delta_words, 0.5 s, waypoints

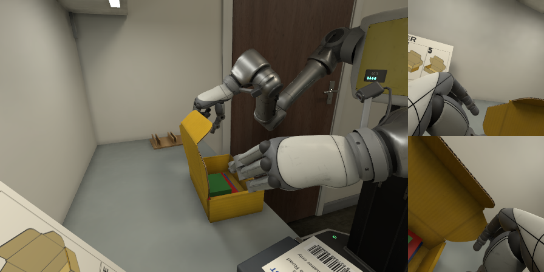R -3 191 626, -17 96 23, -97 -13 -19, 22, tips 14 24 134, 16 77 135, 7 47 80, -11 44 72. L 71 166 314, -45 57 69, 89 19 42, 20, tips 14 -26 134, 16 -76 135, 7 -47 80, -11 -44 71. Base. Camera 343, -1 32 95, 100 2 0

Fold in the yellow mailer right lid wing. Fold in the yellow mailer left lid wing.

R left 28 up 11 away 15 tipnear 33 cw 5 tipright 3 open 1t500500501i500499500m500500500r500500500 L left 37 up 2 away 2 tipaway 12 ccw 14 tipright 5 open 1t500500500i500500500m500500500r500500500
